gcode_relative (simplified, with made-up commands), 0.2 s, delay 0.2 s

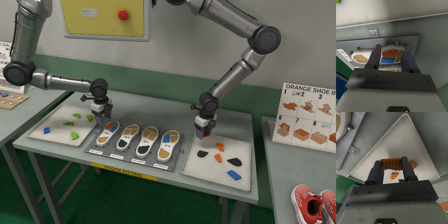R -23 -402 72, 0 0 -100, 67 -75 0, 46. L 64 92 70, 0 0 -100, 88 -48 0, 50. Base. Camera -895 -210 767, 83 -2 -55, 1 -100 5

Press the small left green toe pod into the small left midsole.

T1 G91 G1 X-1.2 Y37.1 Z0.2 A-0.2 B0.1 C13.4 S35.6
T2 G91 G1 X28.3 Y47.2 Z-2.1 A0.0 B0.0 C0.5 S40.1
